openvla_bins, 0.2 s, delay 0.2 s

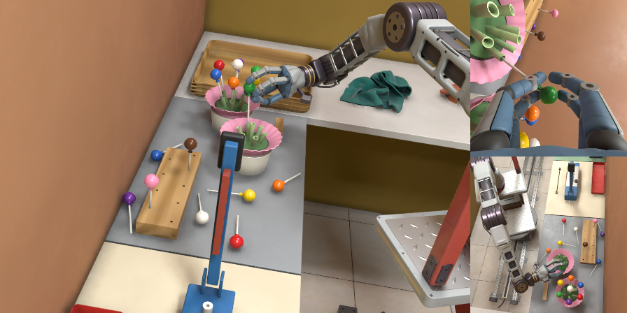R 48 -177 1504, -90 29 -33, 11 -57 -82, 2, tips 18 -11 144, 18 8 142, -18 21 147, -18 -21 146. Base. Camera 896, 11 -82 -56

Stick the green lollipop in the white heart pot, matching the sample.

128 132 129 128 128 128 5 128 128 128 128 128 128 128 128 128 128 128 128 128 128 128
